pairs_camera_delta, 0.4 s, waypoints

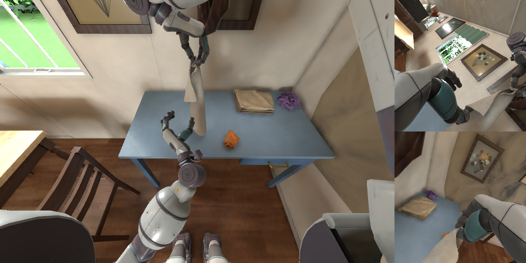R -1 -296 535, 19 51 84, 98 0 -22, 0, tips 17 46 154, 29 65 155, 6 68 155. L -71 -60 586, 24 -78 57, 96 27 -4, 69, tips 21 -13 153, 29 -102 155, 5 -103 154. Base. Head 0 52. Camera 1542, 0 -61 -79

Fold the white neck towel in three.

R: position x=+1 y=+1 z=+2 thumb thumb_x=+6 thumb_y=+20 thumb_z=-7 index index_x=+0 index_y=-13 index_z=-5 middle middle_x=+0 middle_y=-6 middle_z=-3 | L: position x=+0 y=+0 z=+0 grip=+1 thumb thumb_x=+0 thumb_y=+0 thumb_z=+0 index index_x=+0 index_y=+0 index_z=+0 middle middle_x=+0 middle_y=+0 middle_z=+0 | head pan=+0.1 tilt=+0.0
